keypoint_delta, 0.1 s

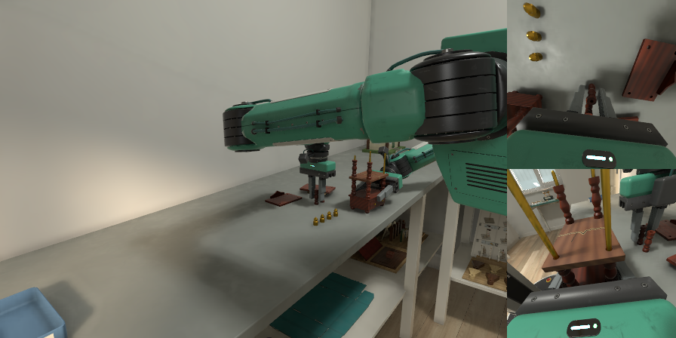R 354 327 985, -72 26 -64, -66 0 75, 72. L 200 343 1029, 0 100 0, -66 0 75, 26. Base. Camera 371, -1 23 97, 100 3 0

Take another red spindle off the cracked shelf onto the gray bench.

R501504500492499507506499492 L499471501500500499500500500 B500500500
